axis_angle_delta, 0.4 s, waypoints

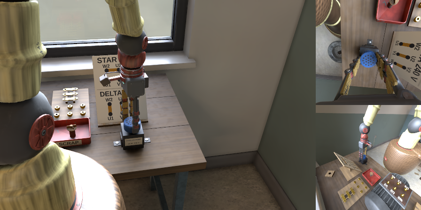R 477 -6 91, 0 0 -100, 75 66 0, 52. Base. Camera -241 -322 718, 77 25 -58, 34 -94 5

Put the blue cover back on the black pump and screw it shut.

position: 0.0 0.0 0.0; rotation: 0.00 0.00 -1.00 51.6; gripper: 4.0
base: 0.0 0.0 0.0
